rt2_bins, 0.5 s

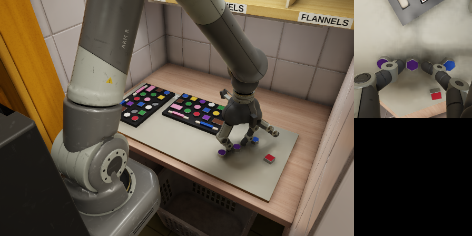R 465 -161 39, 1 -1 -100, 84 -54 1, 30, tips 0 -28 176, 30 122 159, 0 26 179, -30 125 157. Camera -145 -361 647, 64 45 -63, 55 -83 -4

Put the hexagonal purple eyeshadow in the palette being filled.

0 128 128 125 128 128 128 244 128 131 127 128 125 130 128 123 127 128 126 129
